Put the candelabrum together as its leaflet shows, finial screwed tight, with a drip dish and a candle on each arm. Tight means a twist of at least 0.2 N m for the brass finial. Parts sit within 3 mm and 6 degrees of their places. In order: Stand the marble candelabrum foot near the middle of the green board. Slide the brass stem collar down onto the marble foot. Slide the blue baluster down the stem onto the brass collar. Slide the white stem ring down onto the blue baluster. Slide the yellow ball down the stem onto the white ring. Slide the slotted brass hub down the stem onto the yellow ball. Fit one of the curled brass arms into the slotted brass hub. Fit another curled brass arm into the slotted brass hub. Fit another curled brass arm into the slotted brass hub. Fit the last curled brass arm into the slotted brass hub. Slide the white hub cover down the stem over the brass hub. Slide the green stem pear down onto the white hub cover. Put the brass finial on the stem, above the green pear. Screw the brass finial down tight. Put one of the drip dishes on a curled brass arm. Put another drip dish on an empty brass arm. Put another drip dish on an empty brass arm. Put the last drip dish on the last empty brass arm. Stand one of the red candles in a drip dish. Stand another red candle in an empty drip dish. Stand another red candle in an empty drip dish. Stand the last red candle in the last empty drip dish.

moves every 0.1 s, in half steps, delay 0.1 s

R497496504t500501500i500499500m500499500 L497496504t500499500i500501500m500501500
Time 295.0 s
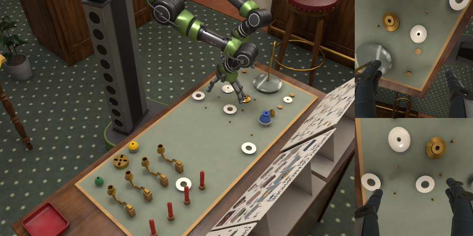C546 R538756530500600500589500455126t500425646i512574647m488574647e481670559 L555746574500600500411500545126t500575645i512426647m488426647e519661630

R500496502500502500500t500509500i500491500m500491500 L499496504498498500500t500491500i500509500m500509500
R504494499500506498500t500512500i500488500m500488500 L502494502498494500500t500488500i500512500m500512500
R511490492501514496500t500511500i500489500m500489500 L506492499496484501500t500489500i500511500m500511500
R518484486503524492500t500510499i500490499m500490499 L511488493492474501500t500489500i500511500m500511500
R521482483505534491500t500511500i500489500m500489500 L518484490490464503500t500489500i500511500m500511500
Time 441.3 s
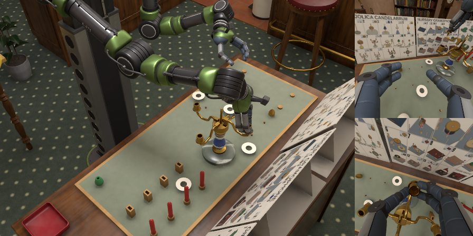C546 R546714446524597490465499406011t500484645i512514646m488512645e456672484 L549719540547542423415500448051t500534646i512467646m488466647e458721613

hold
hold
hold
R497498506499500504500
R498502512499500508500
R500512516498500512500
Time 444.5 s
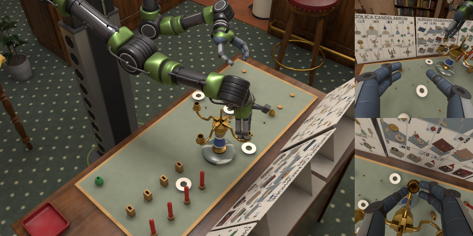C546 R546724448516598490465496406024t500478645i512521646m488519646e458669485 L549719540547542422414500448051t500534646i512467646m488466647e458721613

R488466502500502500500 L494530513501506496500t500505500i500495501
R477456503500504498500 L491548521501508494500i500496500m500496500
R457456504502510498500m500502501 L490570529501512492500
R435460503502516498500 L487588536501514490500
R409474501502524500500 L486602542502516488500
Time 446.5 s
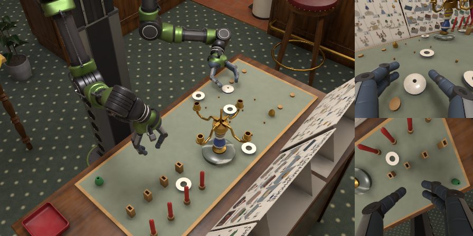C546 R462733439500600494405498468031t500475645i512524646m488524647e405715503 L544763558534534412406516469060t500539646i512462647m488462647e457721611

R422522479504524501500
R442516484504518501500
R461510490504512501500
R475506494502508500500
hold
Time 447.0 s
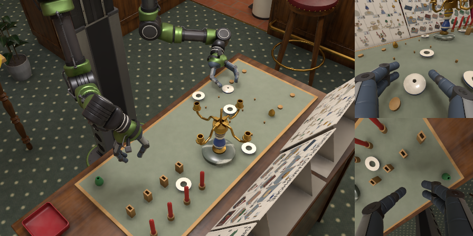C546 R450737435499600497402499480031t500475645i512524646m488524647e400717505 L544763558534534412406516469060t500539646i512462646m488462647e457721611

hold
hold
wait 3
R502500502
L498500500
hold
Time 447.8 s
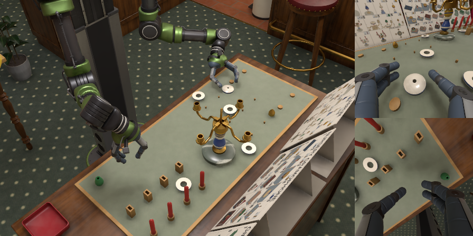C546 R449737435499600497402498481031t500475645i512524646m488524647e400717505 L544763558534534412406516469060t500539646i512462647m488462647e457721611

hold
hold
L500504502
L500510500
L500522500
L498530500
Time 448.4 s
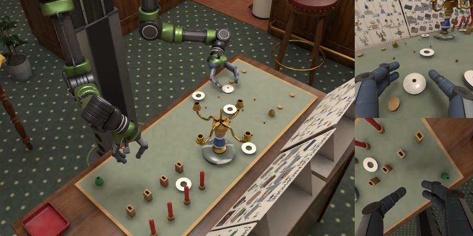C546 R449737435499600497402498481031t500475645i512524646m488524647e400717505 L544765558534534412406516469060t500539646i512462647m488462647e457721611

L498532502
L498530502
L500522502
R498498502 L500514502
L500508502
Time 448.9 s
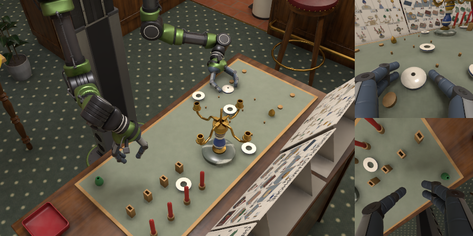C546 R449737435499600497402498481031t500475645i512524646m488524647e400717505 L544770558534534412406516469060t500539646i512462647m488462647e459722611

hold
hold
hold
Lt500496500i500504500m500504500
Lt500488500i500512500m500512500
Li500512500m500512500
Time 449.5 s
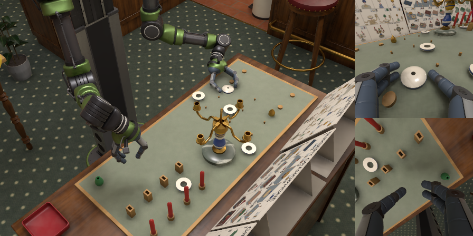C546 R449737435499600497402498481031t500475645i512524646m488524647e400717505 L543771558534533412406515469054t500537646i512466647m488466647e459722611

Lt500488500i500506500m500502500
Lt500501499i500505500m500498499
Lt500496499i500501500m500505499
Lt500494498i500503499m500510498
Lt500490498i500504498m500511498
hold
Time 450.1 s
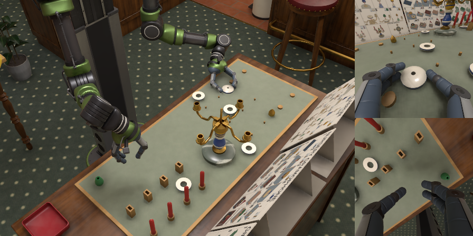C546 R449737435499600497402498481031t500475645i512524646m488524647e400717505 L543771558534534412406515469044t500533645i512477645m488468647e459722611

hold
L500500502
L500498502
L500494502
L500488502
L498474498500502500500
L497460493
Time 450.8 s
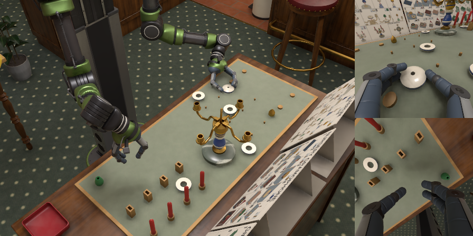C546 R449737435499600497402498481031t500475645i512524646m488524647e400717505 L544769558534534412406516469042t500532645i512478645m488467647e459722611

L497440477500506500500
L498426459500508500500
L497416433498512500500
L494412412498516500500
L494410398498520500500
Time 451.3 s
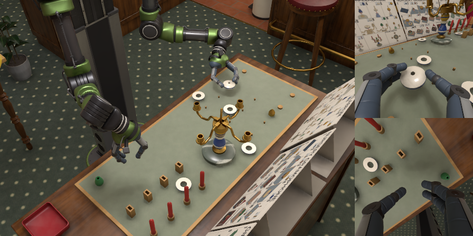C546 R449737435499600497402498481031t500475645i512524646m488524647e400717505 L543755548529534411404515475042t500532645i512478645m488467647e459722612

L491412390498520500500
L490414387498520500500
L490416385498520500500
L488416385498522500500
L488418385498522502500
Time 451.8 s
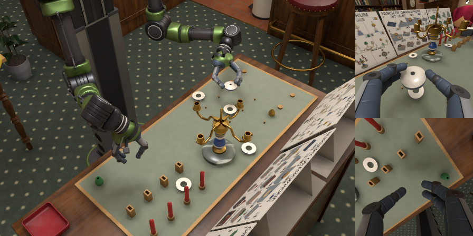C546 R449737435499600497402498481031t500475645i512524646m488524647e400717505 L541736522514534407402515490042t500532645i512478645m488467647e469722610

L486418385498520502500
L486418385498518500500
L484418383498518500500
L482420382498518500500
L480422382500518500500
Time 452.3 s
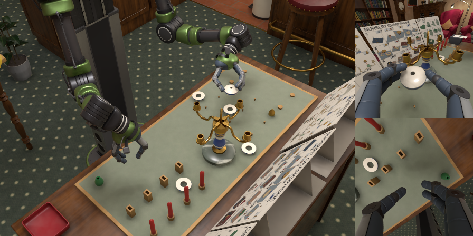C546 R449737435499600497402498481031t500475645i512524646m488524647e400717505 L538722500503533406401515502042t500532645i512478645m488467647e483719599

L478424382500518500500
L476428382500518500500
L474436381500518500500
L474450387500516498500
L476464398500514498500
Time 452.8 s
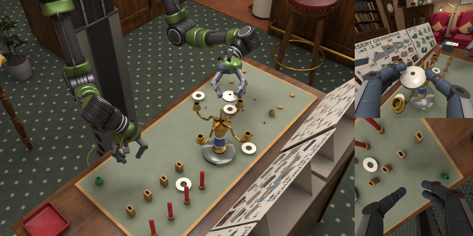C546 R449737435499600497402498481031t500475645i512524646m488524647e400717505 L533708476491534406402515515042t500532645i512478645m488467647e495712582

L480482416498512498500
L485494437
L489500460500506500500
L493500477
L497500490
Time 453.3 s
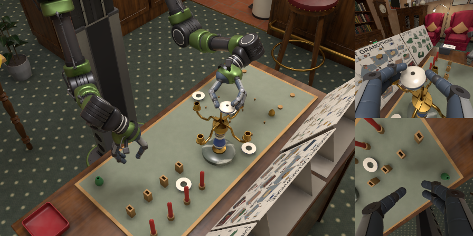C546 R449737435499600497402498481031t500475645i512524646m488524647e400717505 L530706462486534407403516521042t500532645i512478645m488467647e499706573

hold
hold
L498498502
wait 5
L499498504
L501498504
hold
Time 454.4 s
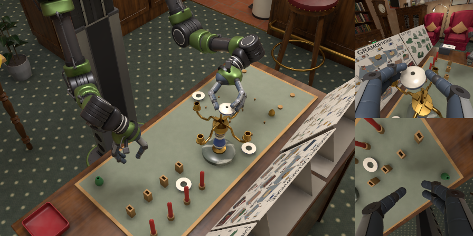C546 R449737435499600497402498481031t500475645i512524646m488524647e400717505 L530707462486534407403516521042t500532645i512478645m488467647e499706573

hold
hold
L494498511
L487500518
L482506530
L477514535
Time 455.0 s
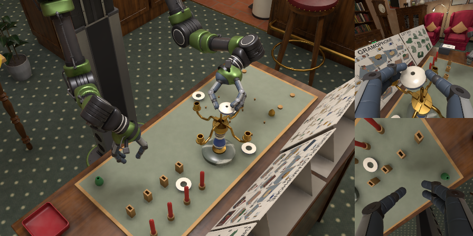C546 R449737435499600497402498481031t500475645i512524646m488524647e400717505 L529707463486534407403516521042t500532645i512478645m488467647e498708574

L482518530498500500500
L489520519
L495518507
L497514504
L500508502
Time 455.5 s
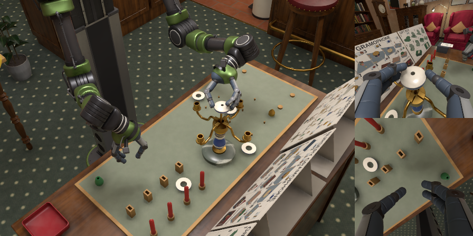C546 R449737435499600497402498481031t500475645i512524646m488524647e400717505 L527710467486533407403516520042t500532645i512478645m488467647e495710578

hold
Lt500493499m500512498
hold
L500502502
hold
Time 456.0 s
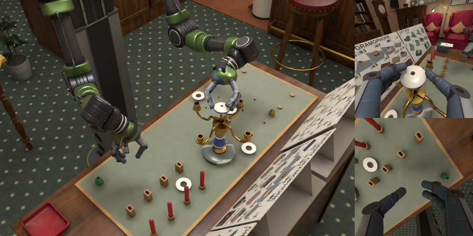C546 R449737435499600497402498481031t500475645i512524646m488524647e400717505 L527711467486533407403516521042t500532645i512478645m488467647e495710578

L500498502
L500490502
L502480498
L508470489
L513470482
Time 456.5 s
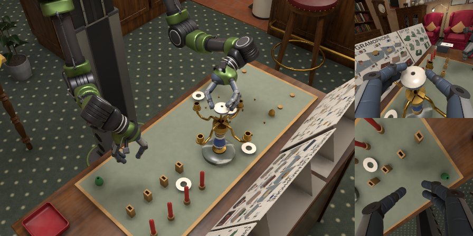C546 R449737435499600497402498481031t500475645i512524646m488524647e400717505 L527709466486533407403516521042t500532645i512478645m488467647e496710577

L516478476
L515486478
L512492484
L507496491
hold
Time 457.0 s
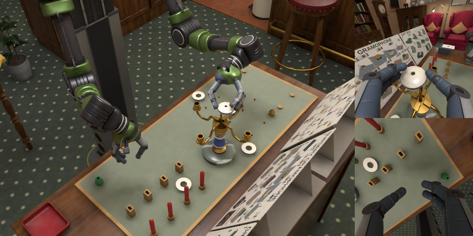C546 R449737435499600497402498481031t500475645i512524646m488524647e400717505 L530706462485533407403516521042t500532645i512478645m488467647e499706573

hold
hold
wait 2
L495498509
L489500519
L482506530
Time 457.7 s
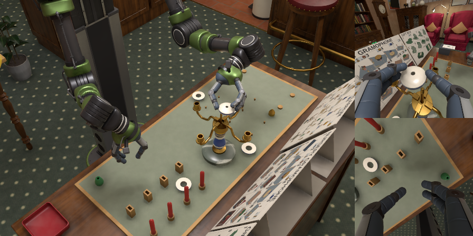C546 R449737435499600497402498481031t500475645i512524646m488524647e400717505 L530706462486533407403516521042t500532645i512478645m488467647e499707574

L477514535502500500500
L482518528
L487520518
L495518507
L497516504
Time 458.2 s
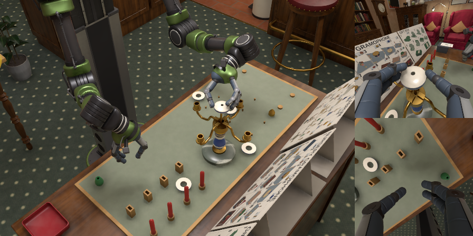C546 R449737435499600497402498481031t500475645i512524646m488524647e400717505 L526710467486534407403516521042t500532645i512478645m488467647e495710578

hold
hold
hold
hold
L499508504
L500520502
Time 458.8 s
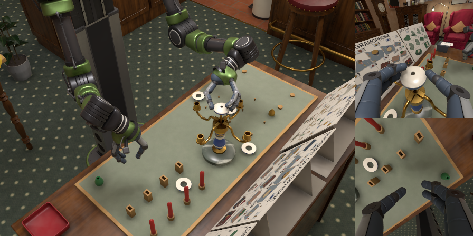C546 R449737435499600497402498481031t500475645i512524646m488524647e400717505 L526712467486534407403515521042t500532645i512478645m488467647e495710578

L500540502
L500554502
L497560504
L499554504
L499540504
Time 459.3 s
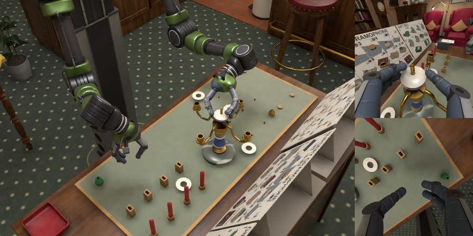C546 R449737435499600497402498481031t500475645i512524646m488524647e400717505 L526722467485534407403515521042t500532645i512478645m488467647e494711579

L499526504t500494499m500509498
L498514502t500498500m500503500
Lt500501500i500499500m500499500
L500502502t500502500i500498500m500498500
Lt500504500i500496500m500497500
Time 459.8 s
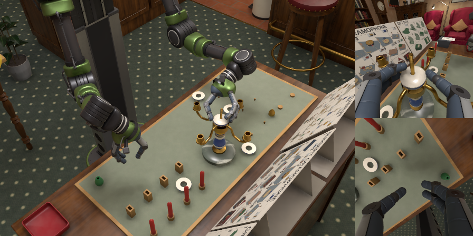C546 R449737435499600497402498481031t500475645i512524646m488524647e400717505 L526725467486534407403515521045t500533645i512477645m488465647e494711579

Lt500504500i500496500m500497500
Lt500502500i500495501
Li500492501m500501500
Li500492501
Li500494501
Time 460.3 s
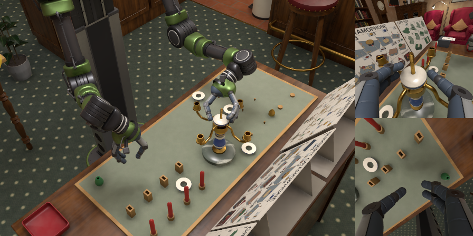C546 R449737435499600497402498481031t500475645i512524646m488524647e400717505 L527726467486534407403515521053t500536645i512469646m488464647e494711579

Li500496501
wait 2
R494502501 L500494512t500503500i500497500m500498500
R484508502500502500500t500495501i500505501m500504500 L501490522
R467520501500504500500m500505500 L504484541
R451530501502508500500t500495500 L506476557
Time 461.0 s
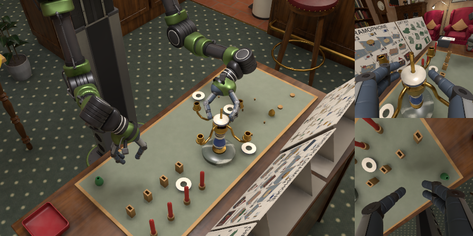C546 R447739435499600497402498482038t500472646i512527647m488527647e399717506 L527725470486534407403515521059t500539645i512463647m488463647e493712581

R432544498502510500500i500502500 L508468572500498500500
R415556498502512500500 L511462580502494498500
R401564498502512500500 L516464585506488499500
R397566498502514500500 L523472592510482497500
R405560499500512502500 L532488600516474498500
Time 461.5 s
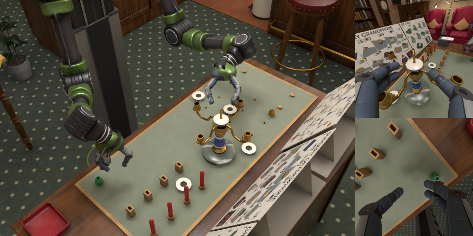C546 R430750434499600500401499489042t500470645i512529647m488529647e393720513 L530718486491537408402516516059t500539645i512463647m488463647e489716590

R417554498500512502500 L539500607520466499500
R433542501500508502500 L543510609522460501500
R449532501500506500500 L545518609524458503500
R465520501500504500500 L546522605523458505500
R480512501 L546524601523458507500
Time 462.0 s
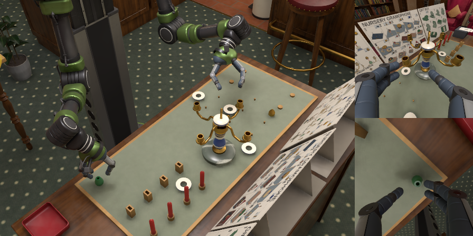C546 R417759434499600500400499495042t500470645i512529647m488529647e390721517 L540721507514551415401514492059t500539645i512463647m488463647e481720600

R490506501 L546526600523458509500
R496502501 L547528598523458511500
L545528595520458513500
L543530593520458515500
L542530591518456515500
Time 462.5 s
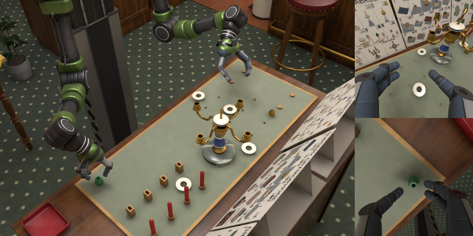C546 R416760434499600500400499496042t500470645i512529647m488529647e390721517 L550727527532565431407510465060t500539645i512463647m488463647e476721606

L542532589518456517500
L542530587516458518500
L542530587515458520500
L537528580513462520500
L532526571510464518500
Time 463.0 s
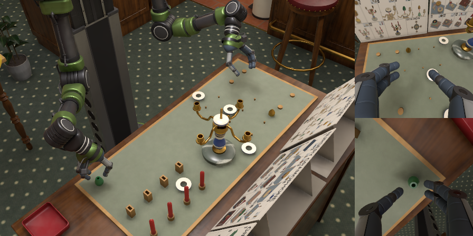C546 R416759434499600500400499496042t500470645i512529647m488529647e390721517 L559733545540577450420503440060t500539645i512463647m488463647e474721608

L526520556508472513500
L518514543505478511500
L512508528503486507500
L507506519501490504500
hold
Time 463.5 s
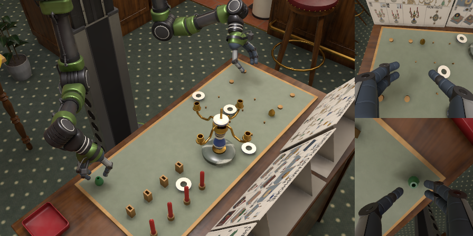C546 R416759434499600500400499496042t500470645i512529647m488529647e390721517 L563737554541582459430500428060t500539645i512463647m488463647e474721609

hold
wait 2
R498506502
R500516500
R500530500
R500542500500502500500
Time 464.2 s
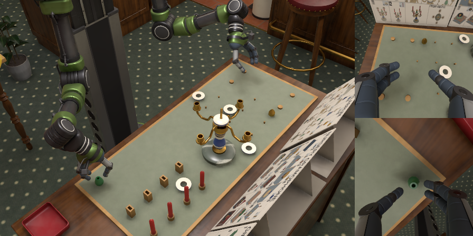C546 R416761434499600500400499496042t500470645i512529647m488529647e390721518 L563737554541582460431500428060t500539645i512463647m488463647e474721609

R500544502
R500540502t500504500i500495500m500495500
R500530502t500512500i500488500m500487500
R498520502i500488500m500487500
R498510502t500512500i500489500m500489500
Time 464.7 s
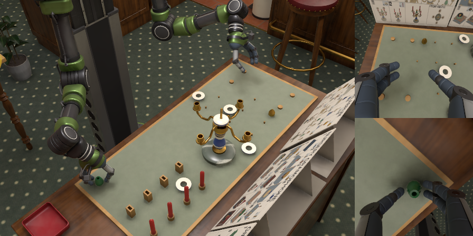C546 R416769434498600500400498497028t500477645i512522647m488522647e390721519 L563737554541582460431500428060t500539645i512463647m488463647e474721609

Rt500501499i500498499m500499499
Rt500506497i500496497m500496497
Rt500510495i500493496m500493496
hold
Rt500510497i500492498m500492498
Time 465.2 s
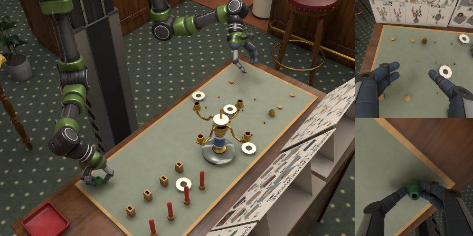C546 R416770434499600500400499497025t500478645i512520646m488520646e390721519 L563737554541582460431500428060t500539645i512463647m488463647e474721609

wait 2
R498498502
R500492502
R502478502
R508462503500498500500
R523444507500496500500
R543430512500494500500
